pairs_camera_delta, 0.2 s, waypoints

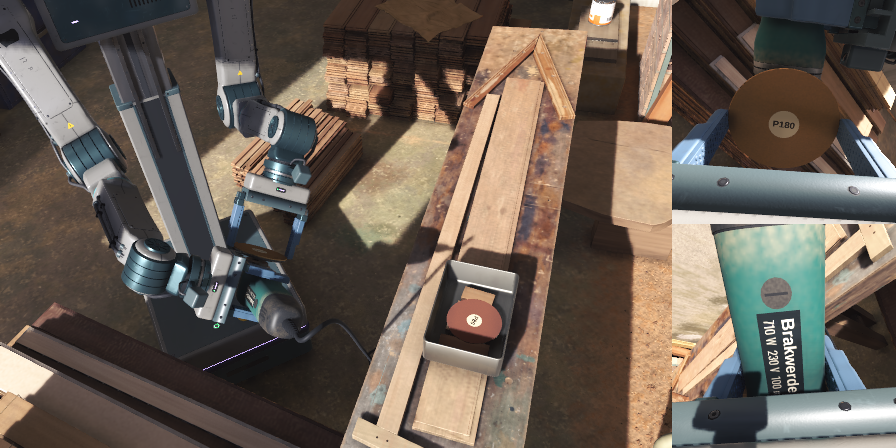R -102 123 1012, 89 28 37, -33 94 7, 59. L -134 39 1088, -28 96 8, -89 -22 -40, 100. Camera 1746, -8 -70 -71

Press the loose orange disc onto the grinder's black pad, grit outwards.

R: position x=-2 y=-4 z=-3 rotation rx=+0.2 ry=+0.2 rz=-0.1 grip=-10 | L: position x=-3 y=+7 z=+1 rotation rx=+0.0 ry=+0.0 rz=-0.1 grip=-10
